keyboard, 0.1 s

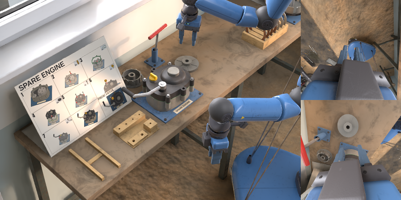R 154 1226 1625, 1 100 3, 97 0 -25, 42. L 210 1254 1021, 0 100 0, -16 0 99, 24. Base. Camera 1402, 0 70 72, 100 0 0

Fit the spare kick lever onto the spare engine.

R> d11 f2 w23 q3
